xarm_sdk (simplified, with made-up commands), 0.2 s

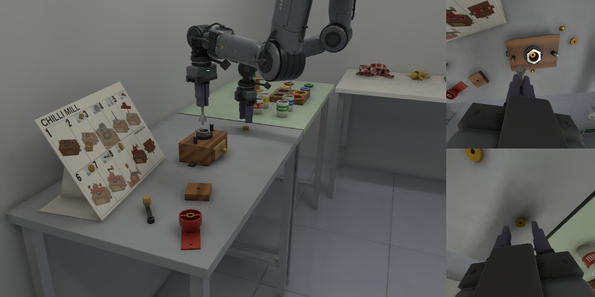R 380 -295 53, 0 0 -100, 73 -68 0, 46. L 397 56 209, 0 0 -100, -27 -96 0, 9. Base. Camera -202 1199 581, 38 -84 -38, -91 -42 0
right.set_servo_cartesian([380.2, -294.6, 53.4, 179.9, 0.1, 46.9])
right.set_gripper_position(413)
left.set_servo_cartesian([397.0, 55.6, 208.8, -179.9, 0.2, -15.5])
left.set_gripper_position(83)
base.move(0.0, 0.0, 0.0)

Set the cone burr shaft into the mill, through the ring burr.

right.set_servo_cartesian([380.0, -294.6, 53.3, 179.9, 0.1, 46.9])
left.set_servo_cartesian([414.0, 16.1, 202.8, -179.9, 0.2, -18.0])
left.set_gripper_position(0)
